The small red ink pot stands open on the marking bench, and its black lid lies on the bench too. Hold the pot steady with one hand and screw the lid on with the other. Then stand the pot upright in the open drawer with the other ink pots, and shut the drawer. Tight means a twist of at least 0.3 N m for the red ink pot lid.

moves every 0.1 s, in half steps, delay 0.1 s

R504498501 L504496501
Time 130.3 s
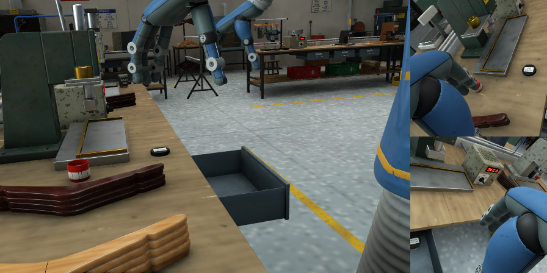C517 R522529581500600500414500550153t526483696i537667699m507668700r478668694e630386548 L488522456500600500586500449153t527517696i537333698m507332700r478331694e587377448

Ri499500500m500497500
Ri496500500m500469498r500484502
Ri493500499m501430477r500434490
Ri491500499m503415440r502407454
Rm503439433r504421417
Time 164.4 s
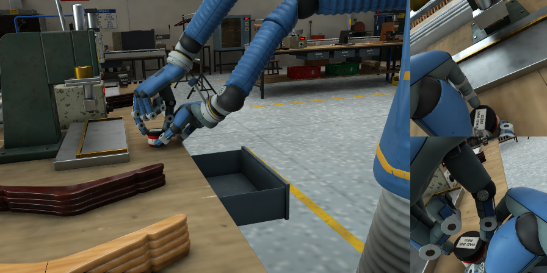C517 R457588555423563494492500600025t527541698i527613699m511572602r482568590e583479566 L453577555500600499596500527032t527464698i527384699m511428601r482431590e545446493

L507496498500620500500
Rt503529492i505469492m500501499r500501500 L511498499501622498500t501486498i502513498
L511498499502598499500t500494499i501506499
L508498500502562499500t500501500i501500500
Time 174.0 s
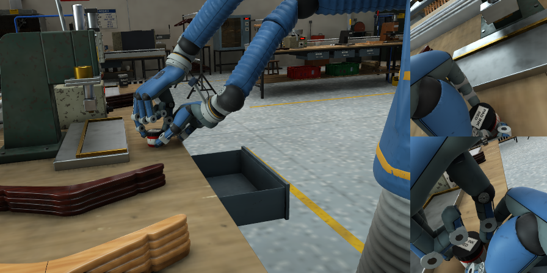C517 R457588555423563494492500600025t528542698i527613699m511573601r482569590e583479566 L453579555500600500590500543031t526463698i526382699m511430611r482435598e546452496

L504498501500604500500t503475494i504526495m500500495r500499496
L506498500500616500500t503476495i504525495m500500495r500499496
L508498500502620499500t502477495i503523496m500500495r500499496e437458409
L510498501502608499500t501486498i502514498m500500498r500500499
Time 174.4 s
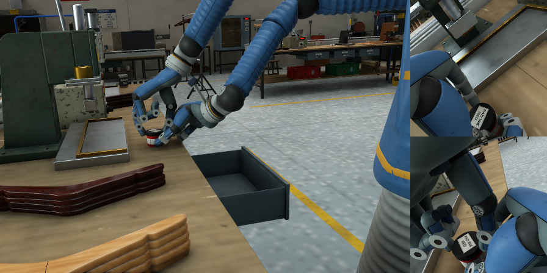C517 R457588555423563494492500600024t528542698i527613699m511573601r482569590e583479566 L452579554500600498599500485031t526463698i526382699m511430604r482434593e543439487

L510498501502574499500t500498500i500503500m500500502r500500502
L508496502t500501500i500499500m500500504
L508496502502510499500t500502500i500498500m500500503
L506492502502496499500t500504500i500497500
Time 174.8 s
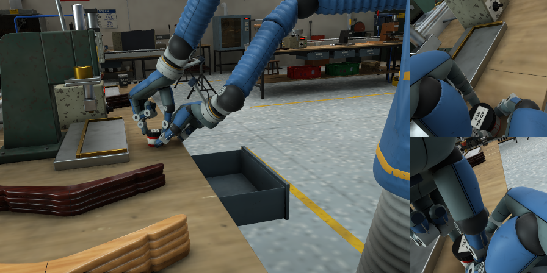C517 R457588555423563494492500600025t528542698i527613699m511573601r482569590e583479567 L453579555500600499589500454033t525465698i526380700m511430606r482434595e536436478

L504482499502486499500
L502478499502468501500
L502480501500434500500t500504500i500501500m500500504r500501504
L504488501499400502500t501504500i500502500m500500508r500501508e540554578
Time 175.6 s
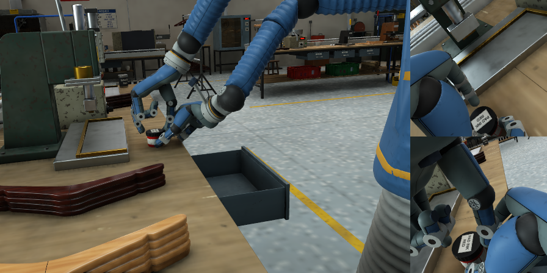C517 R457588554423563493492500600025t528542698i527613699m511573601r482569590e583479566 L452576555501600501597499525040t526471698i526379700m511431617r482435604e545446493

L510498501498422501500
L511506499498440501500
L511518499498460499500t500495500i500502500m500500501
L509522496498478499500t500493500i500505500
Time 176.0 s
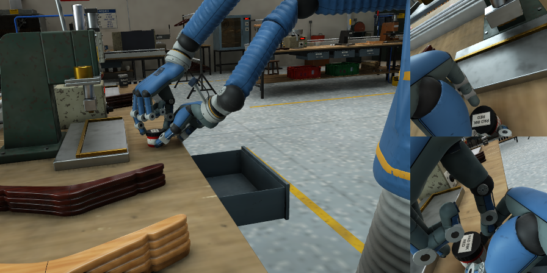C517 R457588554423563493492500600025t528542698i527613699m511573601r482569590e583479567 L453577555500600500578500563041t526471698i526379700m511430619r482435606e546462499

Lt500494500
L507506498t501496500
L507498498t501488498i502512498m500500496r500500497
L504498499500516500500t502479496i503522496m500501495r500500495
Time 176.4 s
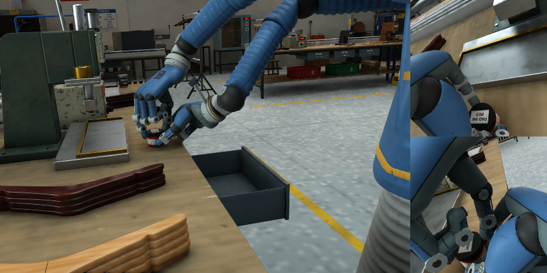C517 R457588555423563493492500600025t527542698i527613699m511573601r482569590e583479567 L453579555500600500573500568032t526464698i526381700m511430618r482435606e546466499

L502498499500536500500t502477495i503525495m500501495e491470489
L502498499500554500500t502476495i503526495m500500495r500500495
L504496499500562500500t502477495i504524495m500500495r500500495
L504496499502572501500t502478495m500500495e487430467
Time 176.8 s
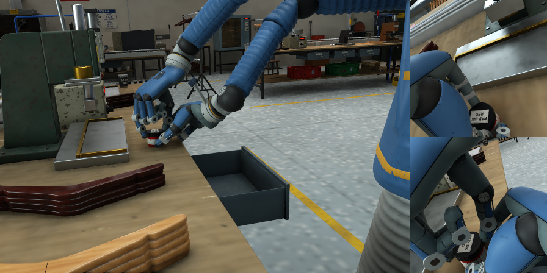C517 R457588555423563494492500600025t527542698i527613699m511573601r482569590e583479566 L453579555500600499587500549030t526463698i526382700m511430611r482435599e546455497

L504496499502590501500i503522496m500500495r500499496
L504496499502608501500t502479496i503521496m500500495r500499496
L508496500500620500500i503522496m500500495r500499496e451442424
L508496500501622498500t502480496i503520497m500499496r500499496
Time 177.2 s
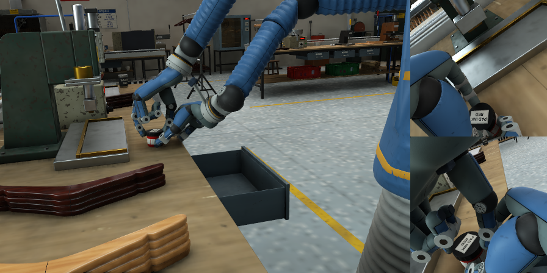C517 R457588555423563494492500600025t528542698i527613699m511573601r482569590e583479566 L452579555500600499600500496031t526463698i527383699m511431605r482434594e544440489

L508496500502600499500t501490499i501510499m500499500r500500499
L508496500504562499500t500501500i500501500m500500503r500501502
Lt500502500i500499500r500501503
L508494502502504499500t500503500i500498500
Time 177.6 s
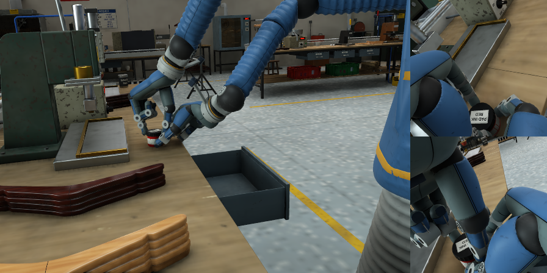C517 R457588554423563494492500600025t528542698i527613699m511573601r482569590e583479567 L453579554500600499589500455033t526464698i526381700m511430606r482434593e537436479

L506490502502492501500t500504500i500497500
L504480499500482500500
L502480499500458500500
L502482499500422500500m500500501r500500501e531534557
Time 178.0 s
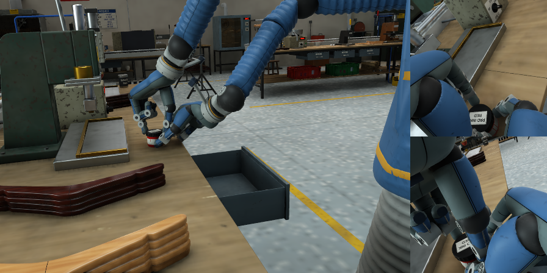C517 R457588554423563493492500600025t528542698i527613699m511573601r482569590e583479566 L453577555500600500592500462038t526468698i526378700m511430606r482434595e539435480

L504492501499394502500t500503500i500502500m500500506r500501506e538562578
L503496503498378501500m500500509r500501508
L508498502498384501500t500502500i500501500m500500509r500501508
L510496501498398501500m500500507r500500506
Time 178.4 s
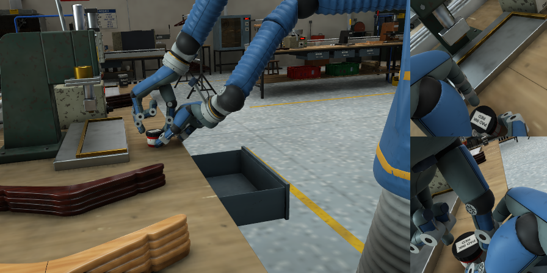C517 R457588554423563493492500600025t528542698i527613699m511573601r482569590e583479566 L452577555500600501599499513040t526471698i526379700m511431614r482436601e545443492

L511498499498414501500t501500500
L510498501498426501500
L510508501498446499500m500499501r500500501
L509520498498466499500
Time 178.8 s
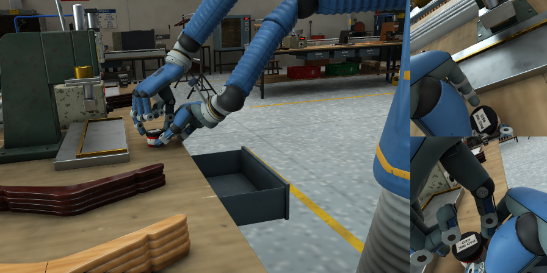C517 R457588554423563493492500600025t528542698i527613699m511573601r482569590e583479566 L453577555500600501581500558040t526471698i526379700m511431619r482436606e546459498

L509520496498482499500
Lt500494500i500504500
L507506498498494501500t501493500i501505500
Li501505500
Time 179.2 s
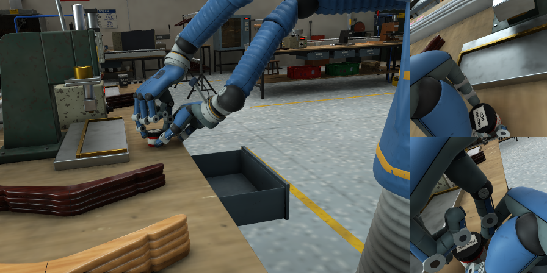C517 R457588555422562493492501600025t528542698i527613699m511573601r482569590e583479567 L453579555501600500574499567036t526467698i526380700m511430619r482436606e546465499

Lt501496499
Lt502487498i502515498m500500496r500499496
Lt503477495i503524495m500501495r500500495
Lt503474494i503527494m500501495r500500495
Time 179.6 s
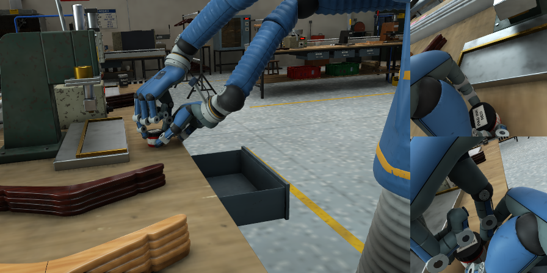C517 R457588555422563493492501600025t527542698i527613699m511573601r482569590e583479567 L453579555500600500573500568032t526464697i527382700m511430617r482435604e546467500

Lt503473494i503528494m500500495r500500495
Lm500500495r500500495
Lm500500495r500499495
Lm500500495r500499496
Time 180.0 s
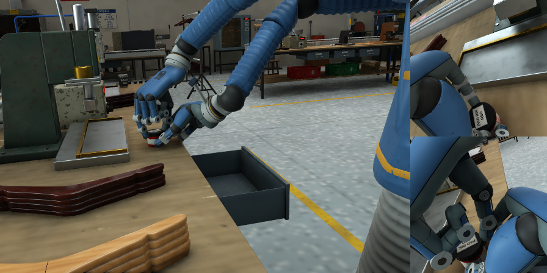C517 R457588555423563493492500600025t527542698i527613699m511573601r482569590e583479567 L453579555500600500573500568031t525463697i526383700m511430610r482435597e546467500

Lm500500495r500499496
L506498500500504500500m500500495r500499496
L506498500500514500500
L506498500500524500500m500498497r500498498
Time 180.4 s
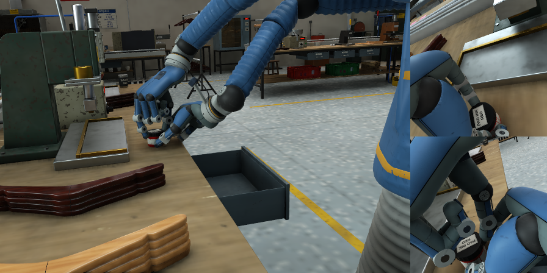C517 R457588555423563493492500600025t528542698i527613699m511573601r482569590e583479567 L453580555500600500574500568031t526463697i526383700m511430604r482434592e546466500

L506498500500530500500
L508498500500534500500i504527494m500498498r499498499e493472488
L508498500502534501500e488470482
L510500501500534500500e482476474
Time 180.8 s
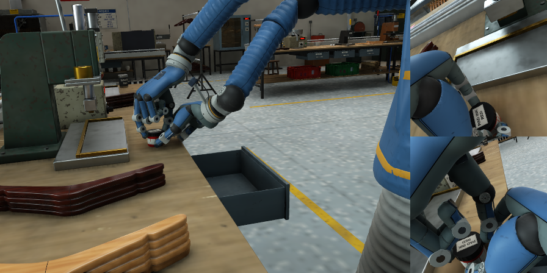C517 R457588555423563494492500600025t528542698i527613699m511573601r482569590e583479566 L453580555500600499584500554032t527463698i526382700m511428601r481431590e546457498

L510498501500534500500e477480472
L510498503500536500500
L508500502501536498500
L508500502502534499500
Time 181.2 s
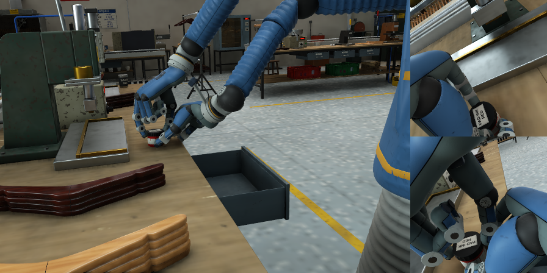C517 R457588555423563494493500600025t529542698i527613699m511573601r482569590e583479566 L454579554499600499592501539031t529462698i526382700m511428601r481431590e545450494

L508500502502526499500t498475494
L508500502502520499500
L507500504501516498500
L508500502501516498500
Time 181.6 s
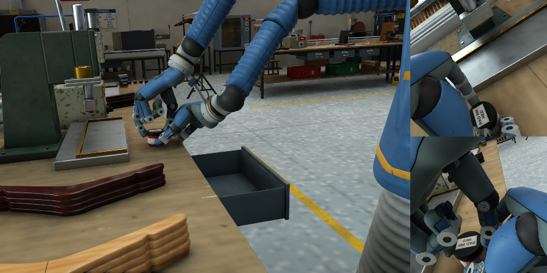C517 R457588555423563495493500600025t530542698i527613699m511573601r482569590e583479566 L454579554499600500596501527031t530462698i526382700m511428601r481431590e544446492

L508500502501516498500
L508500502500514500500t496475494
L507500504500514500500
L508500502500514500500
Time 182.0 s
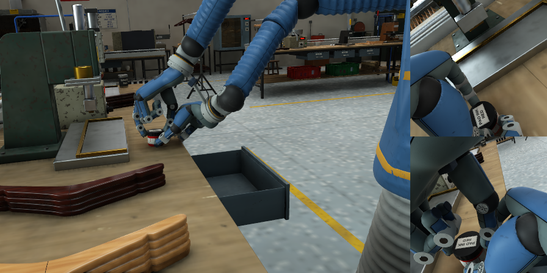C517 R457588555423563495493500600025t530542698i527613699m511573601r482569590e583479566 L454579554499600500598501521031t530462698i526382700m511428601r481431590e544444492

R504496501500500500500 L502496499500500500500
hold
hold
hold
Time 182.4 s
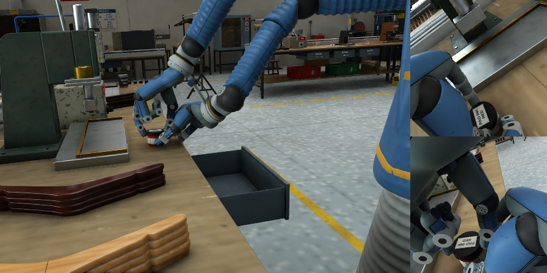C517 R457588555423563496494500600025t530542698i527612699m511573601r482569590e583479566 L453579554499600500598501521031t529462698i526382700m511428601r481431590e545444492

Rt500531491 L504496499
Lt496475494i505529494
hold
hold
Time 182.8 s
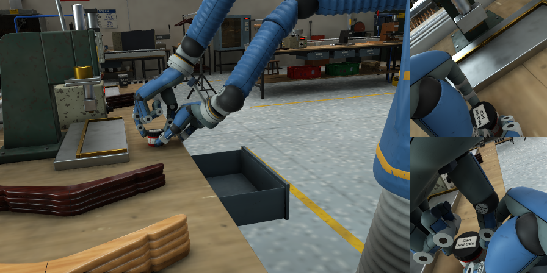C517 R457588555423563496494500600025t530542698i527612699m511573601r482569590e583479566 L454579554499600500598501522031t529462698i526382700m511428601r481431590e545444492

hold
R502496501
hold
hold
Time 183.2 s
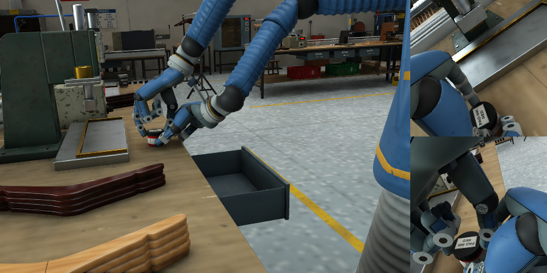C517 R457588555423563496494500600025t530542698i527612699m511573601r482569590e583479566 L454579554499600500598501522031t529462698i527382700m511428601r481431590e545444492

hold
Rt500530491 Lt495476494i504527494
Rt499519495i503480496m500499504r500498503 Lt494479495i504525495
R504496501t497497499i500500499m500497512r500496510 Lt494480496i504523496
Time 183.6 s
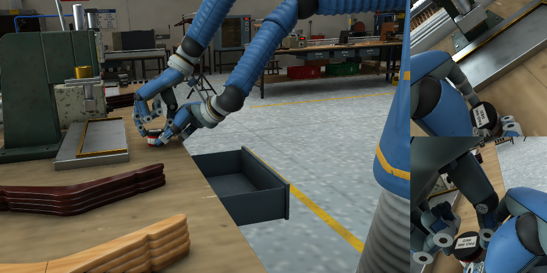C517 R457588555423563496494500600025t530542698i527612699m511572601r482569590e583479565 L454579554499600500598501522031t528462698i527382700m511428601r481431590e545444492

Rt497482500i500514500m500499511r500498511 Lt494482496i503522496
Rt497480500i499517500m500498510r500499509 Lt496485497i503519497
Rt498482500i499516501m500500504r500499508 Lt501484497
Rt499492500i499505500m500500505 Lt503484497
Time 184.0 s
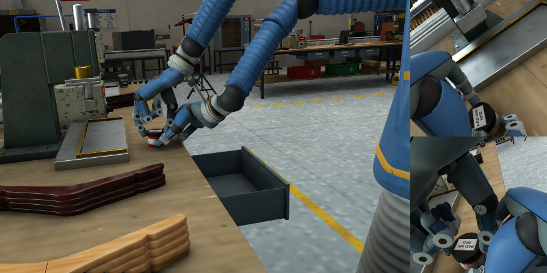C517 R458588555423563495494500600047t527524698i527626699m511569614r482566602e583479566 L454579554499600500598501521032t521463697i528382700m511428601r481431590e545444492

Rm500501505r500499503
Rm500501506
R502496501m500501506
R508494500m499501505 Lt503484497
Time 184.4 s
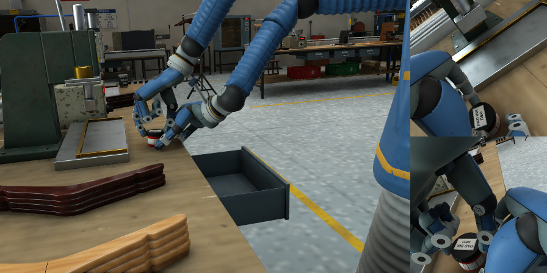C517 R458588555423563495494500600053t527520698i526628699m511570619r482565607e583479566 L453579554499600500598501521032t522463698i528382700m511428601r481431590e544444492

R529488502t499501500
R555482503t500504500i501496500m500500501
R592478506500498500500t500505500i500495500m500500498
R619478505499496502500t500505500i500495500m500499497 L504494499
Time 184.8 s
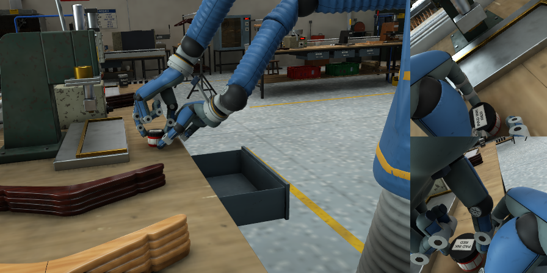C517 R462587555422563495493500600051t526522698i527627699m510570623r482565607e584474570 L454579554500600500598500521032t523463698i528382700m511428601r481431590e544444492

R639486502499490504500t500504500i500495500 L513486498t503483497i501518497
R647494503496484505500t500504500i500496500m500500499 L524476495
R650500499496480505500t500504500i500496500 L548466487e512468495
R652504498496478507500t500505500i500496500 L574462480e514450487
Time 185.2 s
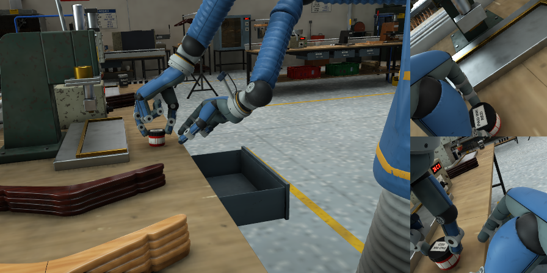C517 R483585556421561490488500599043t526527698i527621699m510570620r482564607e588465580 L455578554500600500598501521032t524463698i527382700m511428601r481431590e546440492

R653506496496478507500t500505500i500496500 L603470469e516440482
R653508496496478507500t500506500i500496500 L625482463t503483497e508444473
R651508498496478507500t500507500i500496500 L638492461e503450470
R651510498496478507500t500507500 L642496462e495458465
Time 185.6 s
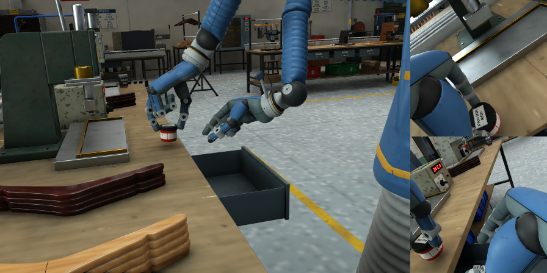C517 R510585555421557478474501597033t526534698i527617699m510570619r482564607e592463589 L474574548498600501598502520032t525463698i527382700m511428601r481431590e552428489

R651510496496478507500t500507500i500496500 L643496460e500462471
R651508496495478509500t500506500i500496500 L642500462e492472471
R650508493495478509500t500505500 L638518461e490488483
R649510495495478509500t500504500i500496500 L627542464498498493500e472516488
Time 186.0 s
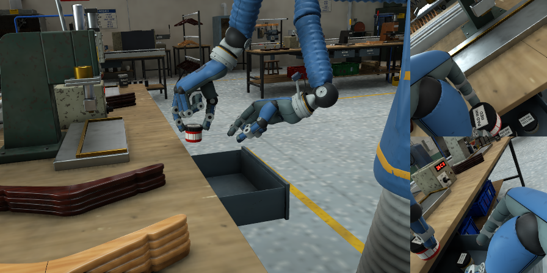C517 R533587554422553468463501593023t526542698i528613700m510570619r482564607e596466597 L496574542497600501598503520032t525463698i527382700m511428601r481431590e555420486

R645524494495478509500t500503500i500496500 L596578471e459554505
R635540495495478509500t500503500i500496500 L564608481e432594505
R604574492496482507500t500504500i500496500 L532632489e430620517
R569604491496486505500i500496500 L515642492e425638514
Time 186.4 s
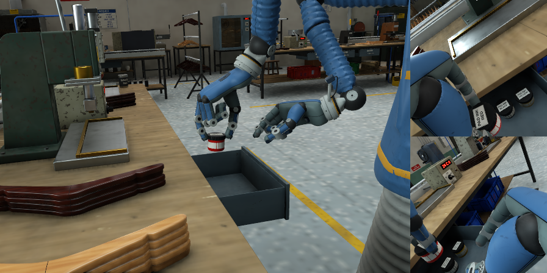C517 R554592553424549458452500588018t526546698i528609700m510570619r482564607e598477601 L508589539499600499598501521032t525464698i527382700m511428601r481431590e548429487

R534618491499490504500t500504500i500496500 L506642495e432644512
R510616493499492502500t500504500i500496500 L504638495e445640511
R499596496499494502500i500496500 L503622497e466624517
R495574496t500504500i500496500 L503602497e471610508
